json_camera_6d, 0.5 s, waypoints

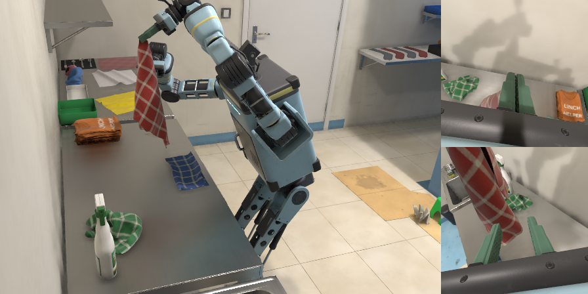R -304 -255 1782, -15 78 -60, -99 -10 12, 40. L -272 -380 1539, -80 60 2, -31 -45 84, 2. Base. Camera 1887, 3 -89 -46
{"right": {"position": [-0.304, -0.255, 1.782], "rotation": [-0.035, -0.612, -0.790, -0.988, -0.099, 0.120], "gripper": 0.040}, "left": {"position": [-0.272, -0.380, 1.539], "rotation": [-0.511, -0.668, -0.541, -0.306, -0.446, 0.841], "gripper": 0.002}, "base": [0.000, 0.000, 0.000]}

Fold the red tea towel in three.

{"right": {"position": [-0.307, -0.226, 1.771], "rotation": [-0.023, -0.673, -0.739, -0.986, -0.105, 0.127], "gripper": 0.030}, "left": {"position": [-0.272, -0.380, 1.539], "rotation": [-0.511, -0.668, -0.541, -0.306, -0.446, 0.841], "gripper": 0.004}, "base": [0.000, 0.000, 0.000]}
